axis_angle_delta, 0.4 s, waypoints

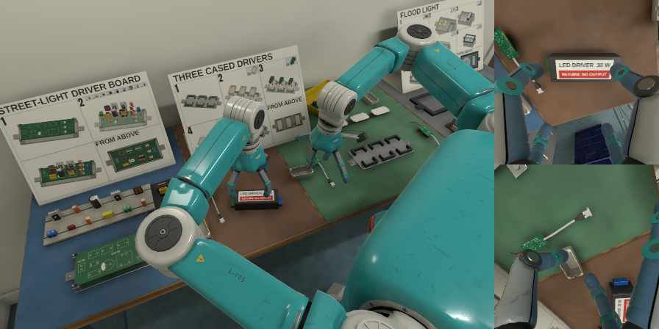R 384 -130 89, 8 0 -100, 17 98 1, 31, tips 0 -22 123, 96 0 109, 0 22 123, -96 0 109. L 461 74 117, -1 0 -100, -1 -100 0, 100, tips 0 57 123, 56 0 123, 0 -56 123, -56 0 123. Base. Camera 96 412 713, 51 -46 -73, -71 -70 -5

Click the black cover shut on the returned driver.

done
